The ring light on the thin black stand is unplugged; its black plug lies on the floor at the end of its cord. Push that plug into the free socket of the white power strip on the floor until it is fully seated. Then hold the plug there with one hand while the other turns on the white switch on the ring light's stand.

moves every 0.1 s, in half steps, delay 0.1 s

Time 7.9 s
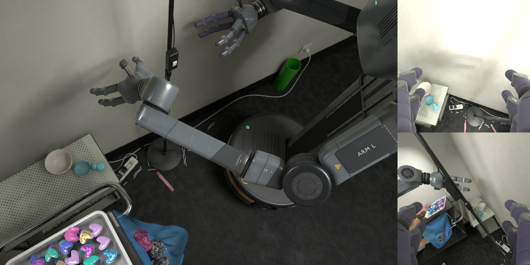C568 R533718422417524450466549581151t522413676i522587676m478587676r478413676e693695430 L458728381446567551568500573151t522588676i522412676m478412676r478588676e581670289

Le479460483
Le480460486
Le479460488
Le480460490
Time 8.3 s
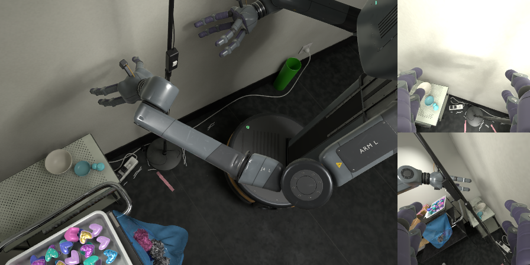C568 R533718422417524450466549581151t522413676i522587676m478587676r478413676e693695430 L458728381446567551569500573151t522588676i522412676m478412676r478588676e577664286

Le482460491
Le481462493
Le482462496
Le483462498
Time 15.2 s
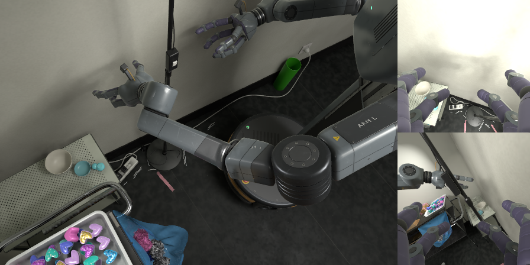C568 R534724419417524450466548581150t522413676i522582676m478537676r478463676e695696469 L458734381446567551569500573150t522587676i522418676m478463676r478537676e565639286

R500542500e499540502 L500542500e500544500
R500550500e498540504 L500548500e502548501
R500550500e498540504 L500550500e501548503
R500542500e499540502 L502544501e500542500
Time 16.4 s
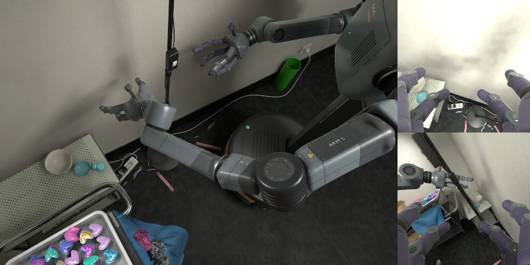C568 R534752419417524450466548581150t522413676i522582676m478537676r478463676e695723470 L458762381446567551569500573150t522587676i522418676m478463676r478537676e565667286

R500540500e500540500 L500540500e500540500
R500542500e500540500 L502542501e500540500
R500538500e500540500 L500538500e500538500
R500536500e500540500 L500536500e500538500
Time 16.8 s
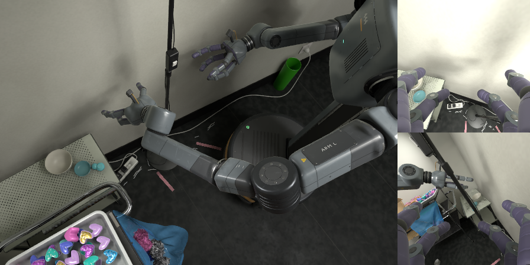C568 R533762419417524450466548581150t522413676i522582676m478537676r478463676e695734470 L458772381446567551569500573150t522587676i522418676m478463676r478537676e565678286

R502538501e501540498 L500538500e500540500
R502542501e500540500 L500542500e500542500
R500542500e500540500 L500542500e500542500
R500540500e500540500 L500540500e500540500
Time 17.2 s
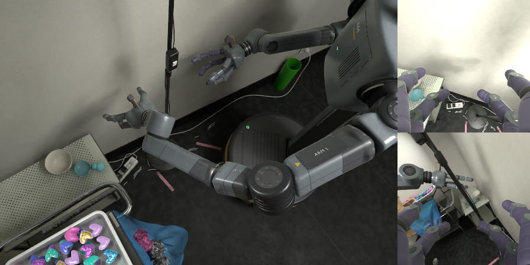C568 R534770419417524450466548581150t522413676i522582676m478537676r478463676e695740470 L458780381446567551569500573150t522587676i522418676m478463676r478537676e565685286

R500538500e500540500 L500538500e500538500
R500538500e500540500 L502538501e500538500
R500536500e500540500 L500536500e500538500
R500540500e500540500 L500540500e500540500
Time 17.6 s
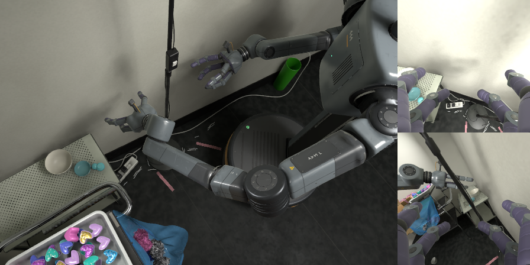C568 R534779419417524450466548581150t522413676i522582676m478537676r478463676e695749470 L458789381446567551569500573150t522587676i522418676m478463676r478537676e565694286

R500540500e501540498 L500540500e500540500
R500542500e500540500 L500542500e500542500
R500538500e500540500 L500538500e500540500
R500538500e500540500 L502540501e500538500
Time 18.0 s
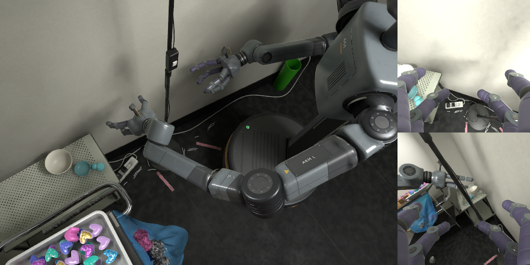C568 R534788419417524450466548581150t522413676i522582676m478537676r478463676e695758470 L458798381446567551569500573150t522587676i522418676m478463676r478537676e565703286

R500540500e500540500 L500538500e500538500
R500542500e500540500 L500540500e500540500
R500538500e500540500 L500538500e500540500
R500538500e500540500 L500540500e500540500
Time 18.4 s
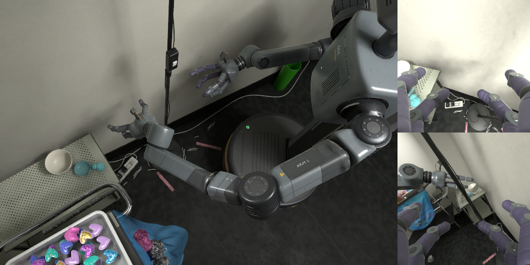C568 R533796419417524450466548581150t522413676i522582676m478537676r478463676e695767470 L458806381446567551569500573150t522587676i522418676m478463676r478537676e565711286

R502540501e500540500 L500540500e500540500
R500540500e500540500 L500540500e500540500
R500540500e500540500 L500540500e500540500
R500540500e500540500 L500540500e500540500
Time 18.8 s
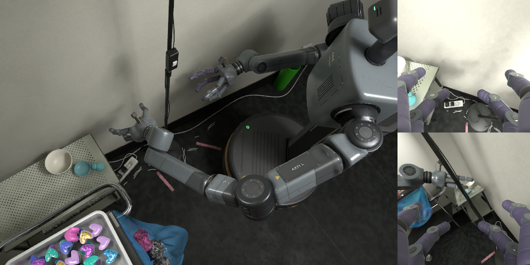C568 R533805419417524450466548581150t522413676i522582676m478537676r478463676e695776470 L458815381446567551569500573150t522587676i522418676m478463676r478537676e565720286

R500540500e501540498 L502538501e500540500
R500536500e501540498 L502536501e501538498
R500532500e502540496 L501534498e499534497
R500526500e503540495 L501528498e499528497
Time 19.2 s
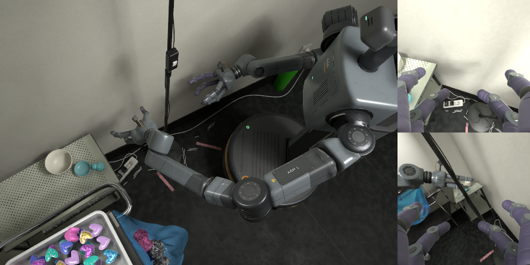C568 R533814419417524450466548581150t522413676i522582676m478537676r478463676e695785470 L458824381446567551569500573150t522587676i522418676m478463676r478537676e565729286

R500520500e502528496 L500518500e498522499
R501514498e500516500 L498512499e500514500
R501508498e499506502 L498506499e499508502
R502504501e500502500 Le499504502
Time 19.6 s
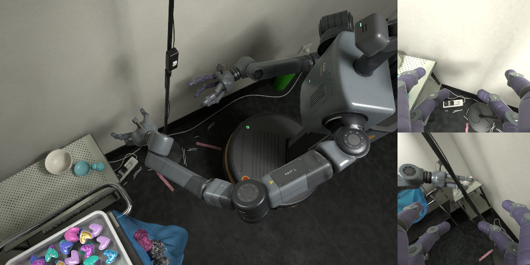C568 R534818419417524450466548581150t522413676i522582676m478537676r478463676e695791469 L458828381446567551569500573150t522587676i522418676m478463676r478537676e565734286

hold
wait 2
R500502500 L500502500
R500508500e499506502 L500506500e500508500
R500514500e499514502 L500514500e500514500
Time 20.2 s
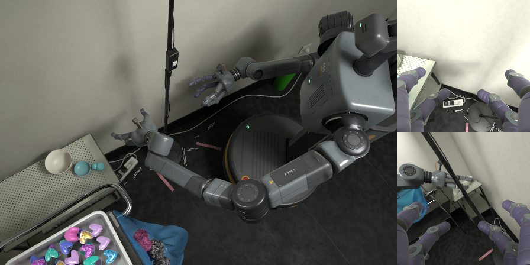C568 R534818419417524450466548581150t522413676i522582676m478537676r478463676e695792469 L458828381446567551569500573150t522587676i522418676m478463676r478537676e565734286

R500520500e498522499 L500522500e500522500
R500526500e498528499 L500526500e500528500
R500534500e500536500 L500534500e500534500
R500540500e500542500 L500540500e500540500
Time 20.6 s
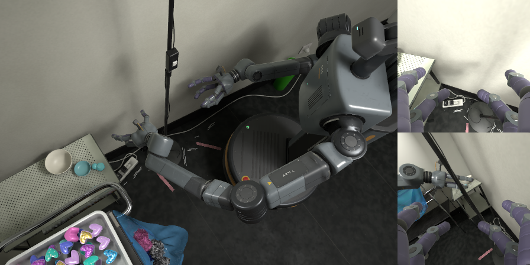C568 R534823419417524450466548581150t522413676i522582676m478537676r478463676e695798469 L458833381446567551569500573150t522587676i522418676m478463676r478537676e565741286

R500546500e499544502 L500546500e500546500
R500552500e498542504 L500550500e501550503
R500552500e498540504 L500550500e501550503
R500544500e499540502 L500544500e499544502
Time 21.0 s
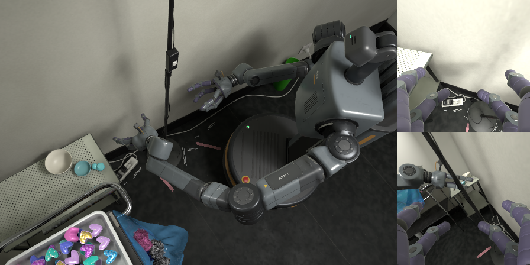C568 R534833419417524450466548581150t522413676i522582676m478537676r478463676e695805470 L458843381446567551569500573150t522587676i522418676m478463676r478537676e565749286

R500542500e500542500 L502544501e500542500
R500542500e500542500 L502542501e500542500
R500542500e500542500 L502542501e500542500
R500540500e500542500 L500542500e500542500
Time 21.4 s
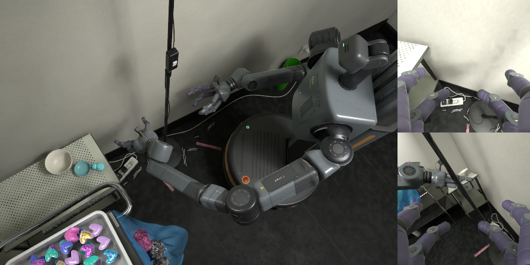C568 R534844419417524450466548581150t522413676i522582676m478537676r478463676e695817470 L458853381446567551569500573150t522587676i522418676m478463676r478537676e565761286

R500542500e500542500 L500544500e500544500
R500540500e501542498 L500540500e500542500
R500542500e500542500 L500540500e500542500
R500540500e500542500 L500540500e500540500
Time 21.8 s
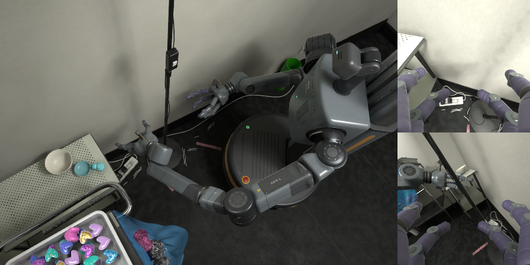C568 R534853419417524450466548581150t522413676i522582676m478537676r478463676e695826470 L458863381446567551569500573150t522587676i522418676m478463676r478537676e565770286

R500542500e500542500 L500544500e500542500
R500540500e501542498 L500540500e500540500
R500542500e500542500 L500542500e500542500
R500542500e500542500 L500540500e500542500
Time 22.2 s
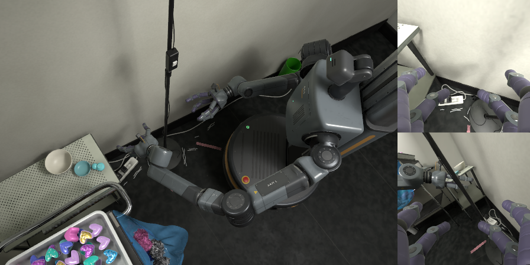C568 R534861419417524450466548581150t522413676i522582676m478537676r478463676e695833470 L458871381446567551569500573150t522587676i522418676m478463676r478537676e565777286

R500544500e500542500 L502544501e500544500
R500540500e500540500 L500540500e500540500
R500538500e500540500 L500538500e500538500
R500540500e500540500 L500540500e500540500
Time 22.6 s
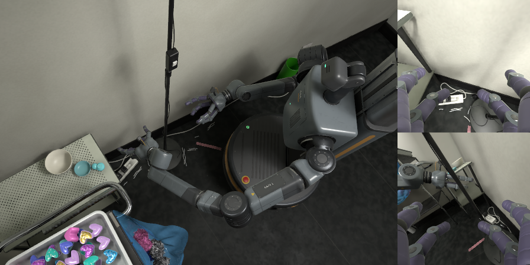C568 R533871419417524450466548581150t522413676i522582676m478537676r478463676e695842470 L458880381446567551569500573150t522587676i522418676m478463676r478537676e565787286

R500540500e500540500 L501542498e500540500
R500538500e500540500 L500538500e500538500
R502538501e500540500 L500536500e500540500
R502540501e500540500 L500540500e500542500
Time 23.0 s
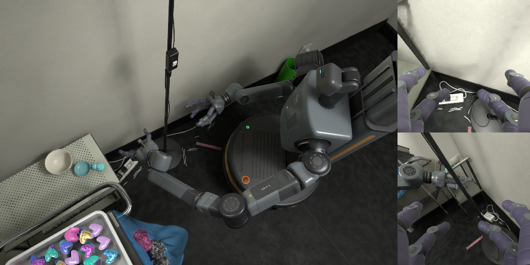C568 R533879419417524450466548581150t522413676i522582676m478537676r478463676e695851470 L458889381446567551569500573150t522587676i522418676m478463676r478537676e565795286

R500540500e500540500 L500542500e500542500
R500540500e498540499 L500540500e500540500
R500540500e500540500 L500540500e500540500
R500542500e500540500 L500540500e500540500
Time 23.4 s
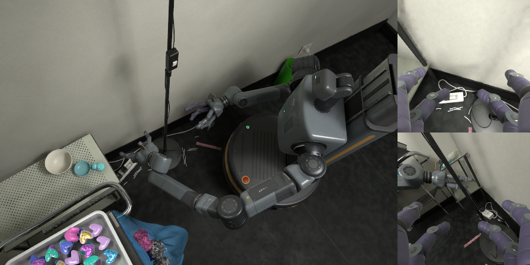C568 R534888419417524450466548581150t522413676i522582676m478537676r478463676e695860470 L458898381446567551569500573150t522587676i522418676m478463676r478537676e565804286

R500540500e500540500 L500540500e500540500
R500538500e500540500 L500540500e500540500
R500538500e500540500 L500538500e500538500
R500540500e500540500 L500538500e500538500
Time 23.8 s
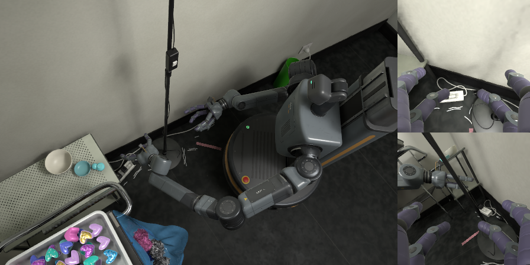C568 R534897419417524450466548581150t522413676i522582676m478537676r478463676e695869470 L458907381446567551569500573150t522587676i522418676m478463676r478537676e565813286

R500538500e501540498 L500536500e500538500
R500532500e502540496 L502534501e499534497
R500524500e503538495 L500526500e499526497
R500518500e502526496 L500516500e499518497
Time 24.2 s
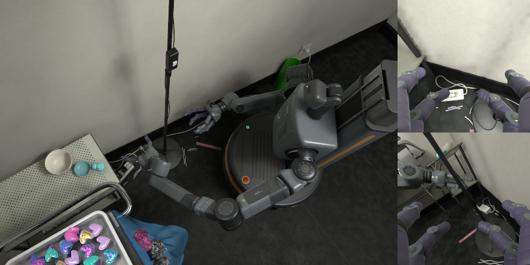C568 R534906419417524450466548581150t522413676i522582676m478537676r478463676e695880469 L458916381446567551569500573150t522587676i522418676m478463676r478537676e564823286

R500510500e500512500 L498508499e500512500
R500504500e500504500 Le500506500
hold
hold
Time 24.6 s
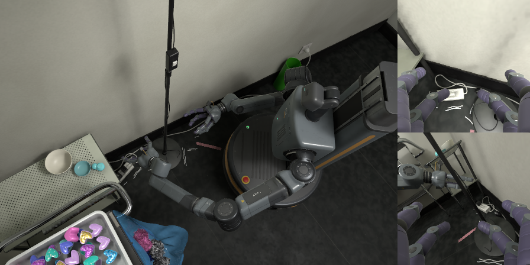C568 R534908419417524450466548581150t522413676i522582676m478537676r478463676e695882469 L458918381446567551569500573150t522587676i522418676m478463676r478537676e565824286

hold
R500506500 L500504500
R500516500e500514500 L500516500e500514500
R500528500e500530500 L500530500e500528500
R500540500e500540500 L500542500e500542500
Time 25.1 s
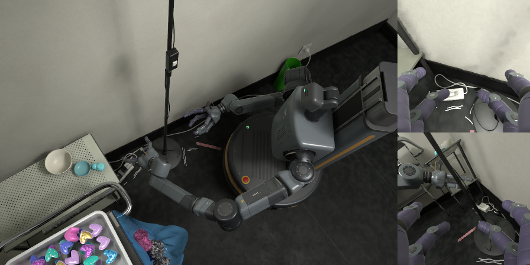C568 R534910419417524450466548581150t522413676i522582676m478537676r478463676e695883469 L458920381446567551569500573150t522587676i522418676m478463676r478537676e565825286

R500550500e498540504 L500548500e502550501
R500550500e497540505 L500548500e502548501
R500546500e498540504 L502546501e500544500
R500542500e500540500 L502542501e500542500
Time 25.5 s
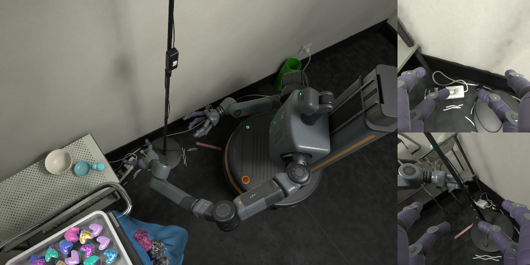C568 R533921419417524450466548581150t522413676i522582676m478537676r478463676e695892470 L457930381446567551569500573150t522587676i522418676m478463676r478537676e565836286

R500540500e500540500 L502542501e500540500
R500538500e500540500 L500538500e500540500
R500536500e501540498 L500538500e500538500
R500538500e500540500 L500538500e500538500
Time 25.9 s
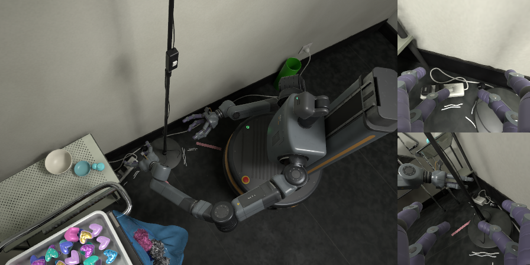C568 R534930419417524450466548581150t522413676i522582676m478537676r478463676e695900470 L458939381446567551569500573150t522587676i522418676m478463676r478537676e565845286

R500540500e500540500 L500540500e500540500
R500540500e500540500 L500540500e500540500
R500536500e501540498 L500536500e500536500
R500526500e503540495 L500526500e499528497
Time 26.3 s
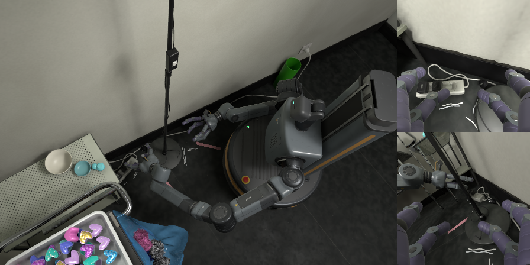C568 R533938419417524450466548581150t522413676i522582676m478537676r478463676e695909470 L458948381446567551569500573150t522587676i522418676m478463676r478537676e565853286

R500512500e503524495 Le499514497
Re501506498
hold
hold
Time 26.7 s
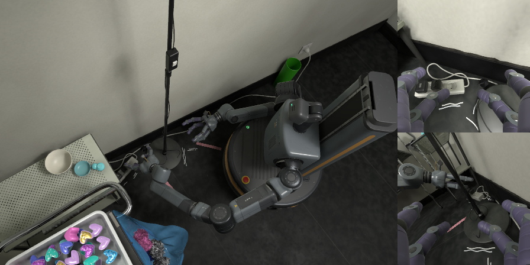C568 R533941419417524450466548581150t522413676i522582676m478537676r478463676e695915469 L458950381446567551569500573150t522587676i522418676m478463676r478537676e565857286

hold
L500500500t500493500i500503500
Lt500487502i500508501
Lt500472506i500508501
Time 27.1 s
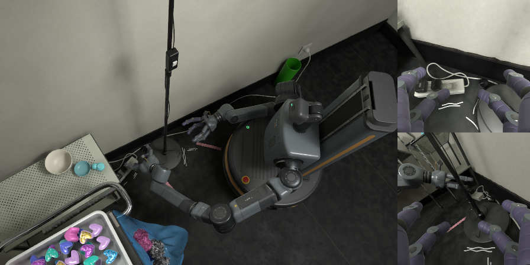C568 R533941419417524450466548581150t522413676i522582676m478537676r478463676e695915469 L458951381446567551569500573139t522580677i522422676m478463676r478537676e565857286

Lt500471504i500508501
Lt500467501i500507501
Lt500468497i500506500
Lt500469494i500505500
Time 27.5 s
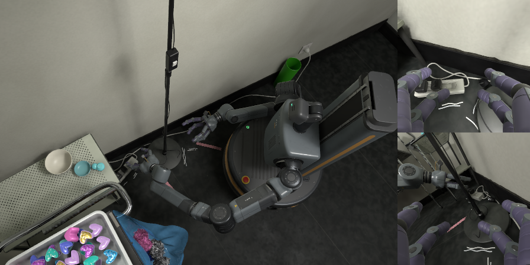C568 R533941419417524450466548581150t522413676i522582676m478537676r478463676e695915469 L458951381446567551569500573094t522544680i522430678m478463676r478537676e565857286

Lt500470491i500504499
Lt500471488i500504499
Lt500473485i500504499
Lt500475482i500504499
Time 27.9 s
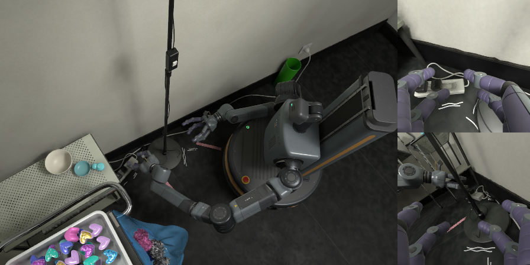C568 R533941419417524450466548581150t522413676i522582676m478537676r478463676e695915469 L458951381446567551569500573043t522499666i522437676m478463676r478537676e565857286

Lt500478480
L499502502t500482482
L502508510501500498500t500485485
L504516524501500494500t500487487
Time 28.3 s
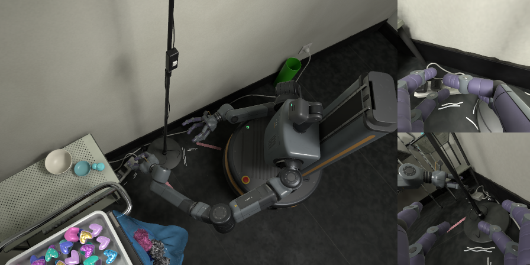C568 R533941419417524450466548581150t522413676i522582676m478537676r478463676e695915469 L458951382446567551569499573013t522472642i522440676m478463676r478537676e564858287

L507528541502500492500t500492485
L507540554504502491500t500498495
L507546559505502489500t500502498
L507546559504502487500t500502499
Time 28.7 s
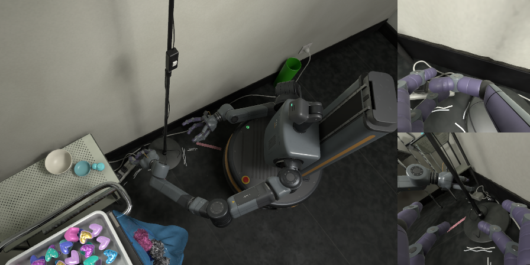C568 R533941419417524450466548581150t522413676i522582676m478537676r478463676e695915469 L459958391451569553569493572006t522465631i522440676m478463676r478537676e562862293

L506546556503502488500
L501552552503500490500t500500496
L496552545503500493500t500500496
L495548538503500493500t500500496
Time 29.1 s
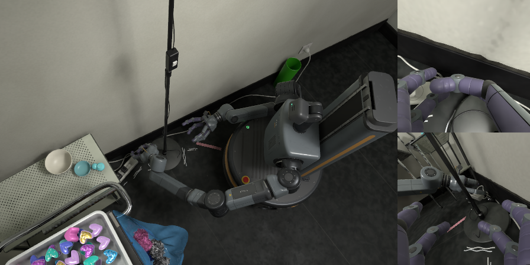C568 R533941419417524450466548581150t522413676i522582676m478537676r478463676e695915469 L460969404458572556569485571008t522467628i522440676m478463676r478537676e561873305

L495538524503500495500t500500496
L497522516t500500495
L497510505t500500495
Lt500500497
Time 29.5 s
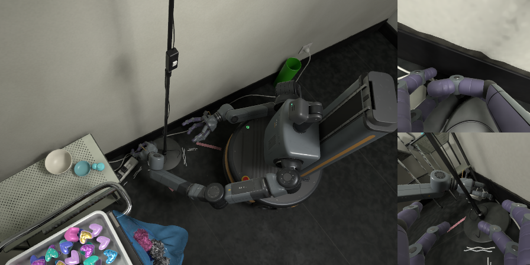C568 R533941419417524450466548581150t522413676i522582676m478537676r478463676e695915469 L459976409461572557569481570008t522466622i522440676m478463676r478537676e563881315

L500500500
Lt500499501
Lt500504509i500494500r500496500
Lt500509518
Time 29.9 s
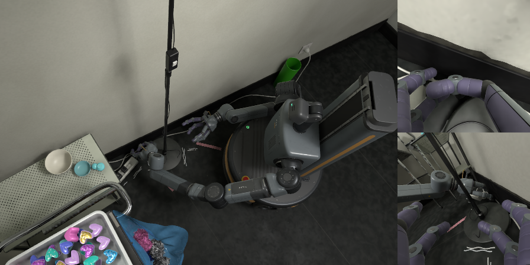C568 R533941419417524450466548581150t522413676i522582676m478537676r478463676e695915469 L459976409461572557569482570008t522466621i522439676m478463676r478537676e563882316

Lt500509516
Lt500510513
Lt500508508
hold
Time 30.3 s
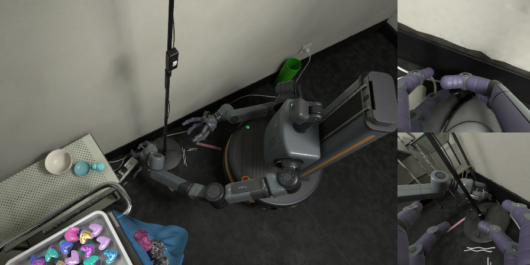C568 R533941419417524450466548581150t522413676i522582676m478537676r478463676e695915469 L459976409461572557569482570026t522480642i522434676m478463676r478534676e563882316

Lt500502503
hold
Lt500500502
hold
Lt500500502
hold
Lt500500502
hold
L499504502t500500502
L498508504t500501502
L498510504t500501500
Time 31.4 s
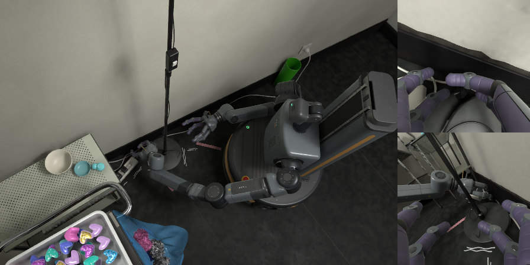C568 R533941419417524450466548581150t522413676i522582676m478537676r478463676e695915469 L459977409461572557569482570028t522482649i522434676m478463676r478533676e563883317

L496508503t500500497
L496508503500500500500
L497510505t500500497
L498512504t500500498
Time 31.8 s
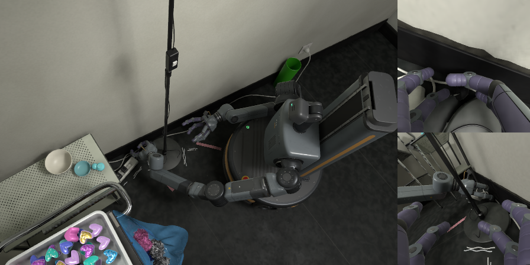C568 R533941419417524450466548581150t522413676i522582676m478537676r478463676e695915469 L458979410461572557569482570029t522482647i522434676m478463676r478533676e564885320

L498510504
L496510503
L497510505
L498510504
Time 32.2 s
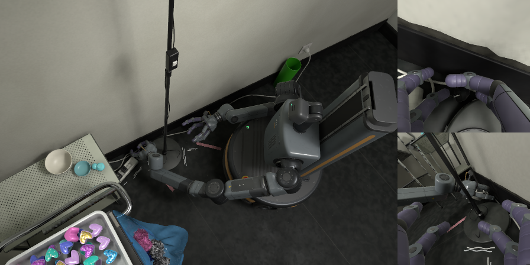C568 R533941419417524450466548581150t522413676i522582676m478537676r478463676e695915469 L458981410461572557569482570029t522482645i522434676m478463676r478533676e564886322

L498510504t500500501
L498510504
L498510504t500500502
L497510501500500500500
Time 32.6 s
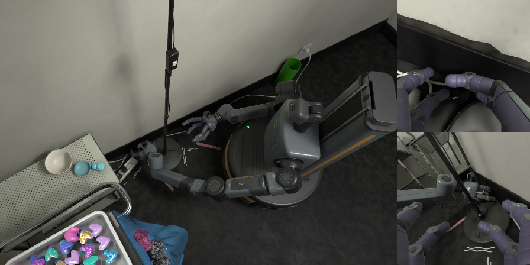C568 R533941419417524450466548581150t522413676i522582676m478537676r478463676e695915469 L458984411461572557569481570028t522482646i522434676m478463676r478533676e565888326

L497510505t500500502
L497510505t500500502
L496510503t500500502
L499510502t500500502
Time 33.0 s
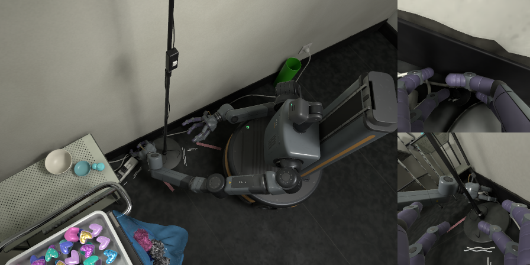C568 R533941419417524450466548581150t522413676i522582676m478537676r478463676e695915469 L457986412461572558569481570028t522482649i522434676m478463676r478533676e567890331

L499506502t500501500
L499506502t500500498
Lt500501498m500499500
Lt500500497m500497501
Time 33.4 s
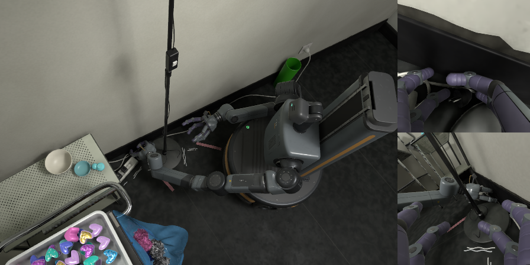C568 R533941419417524450466548581150t522413676i522582676m478537676r478463676e695915469 L456987412461572557569482570029t522482649i522434676m478464675r478533676e567891333

Lt500500497m500496501
Lm500494502
L502502501500500500500
L502502501497500501500
L500502500496500503500
